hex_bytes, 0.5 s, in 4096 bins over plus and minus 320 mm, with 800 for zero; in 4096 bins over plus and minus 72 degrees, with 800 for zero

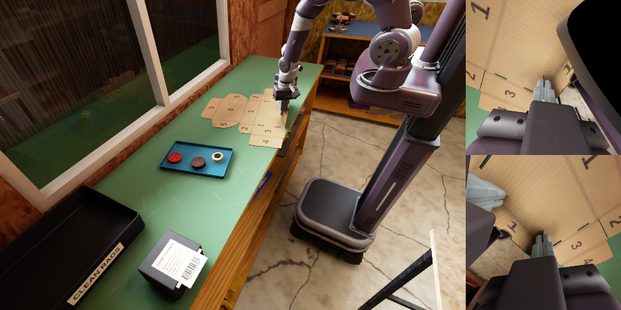R 228 590 1033, -1 100 -1, -75 -1 67, 2. L 208 594 921, 0 100 -1, 99 0 11, 2. Base. Camera 648, -3 68 73, 100 4 0

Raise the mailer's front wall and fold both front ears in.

769906802808800DABF747EC87C8028027FB8DAF5D800800800
